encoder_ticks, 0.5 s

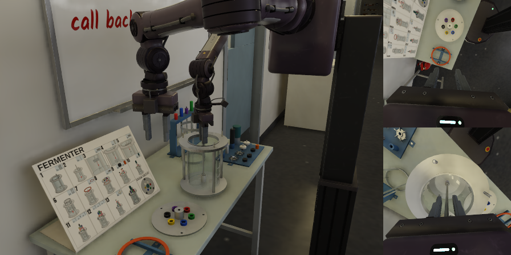R joints 85 10 -125 93 -55 -7 132, 393 -24 214, 0 0 -100, -66 75 0, 26. L joints 114 85 -123 120 -82 -2 -136, 361 380 382, 0 0 -100, -98 -18 0, 40. Torso joints 940. Base. Camera -51 1050 691, 39 -85 -34, -91 -41 -2
3016,2157,631,3103,1425,1973,3545,26,3350,3018,654,3409,1118,2021,498,40,940,0,0,2048

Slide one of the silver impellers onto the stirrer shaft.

3124,2213,674,3225,1357,2028,3568,26,3348,3017,656,3409,1118,2021,499,40,941,0,0,2048
